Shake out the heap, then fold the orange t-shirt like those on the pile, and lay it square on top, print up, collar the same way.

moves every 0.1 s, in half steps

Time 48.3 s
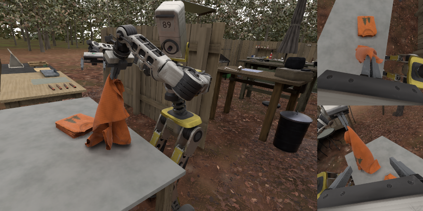C521 R413546503522550416403500474110e446528604 L455542443464582543577500564004e530537393

L504416494515496513500
L507416492515496513500
L507416492515496513500
L506414494515496513500
L506416494513496511500
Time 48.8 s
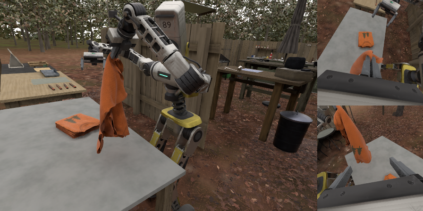C521 R413546502522550416403500474110e446528604 L457519441453571553574500567004e531532394

L507416492513496513500e504470506
L507414492515496513500e508470507
L509418493515496513500e506472506
L506434494511498511500e502478506
L504452496508498507500
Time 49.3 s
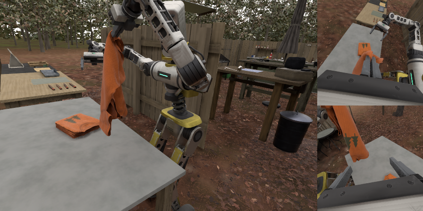C521 R413546503522550416403500474110e446528604 L459499439444559559573500569004e532524396

L502474498504498504500
L500492500502500502500
L500500498
hold
L500500500
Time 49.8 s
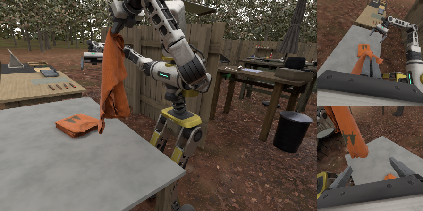C521 R413546502522550416403500474110e446528604 L459497439444558559572500569004e532523396

hold
hold
hold
hold
hold
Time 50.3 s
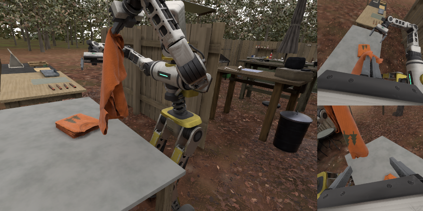C521 R413546502522550416403500474110e446528604 L459497439444558559572500569004e532523396

hold
hold
hold
hold
hold
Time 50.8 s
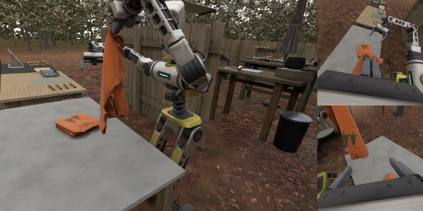C521 R413546502522550416403500474110e446528604 L459497439444558559572500569004e532523396

hold
hold
hold
hold
hold
